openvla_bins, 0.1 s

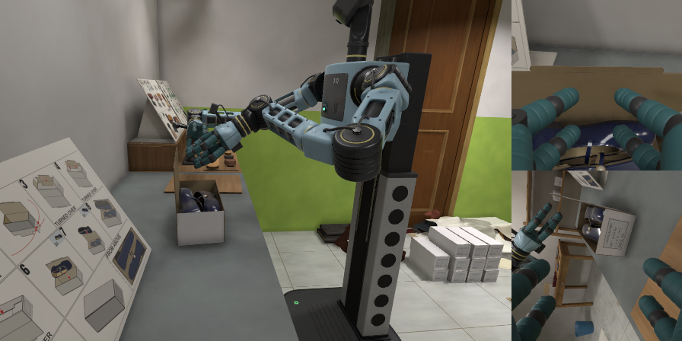R -223 -106 1155, 19 56 -81, -32 81 49, 77, tips 18 -46 131, 19 47 131, -19 46 131, -19 -46 131. L -162 -37 818, -83 55 -3, -21 -27 94, 28, tips 19 22 132, 19 -22 131, -19 -23 131, -19 23 131. Base. Camera 381, 4 -96 -26

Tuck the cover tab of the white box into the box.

128 128 128 128 128 128 174 128 128 128 128 128 128 128 128 128 128 128 128 128 127 127 128 128 129 65 128 128 128 128 128 128 128 128 128 128 128 128 128 128 128
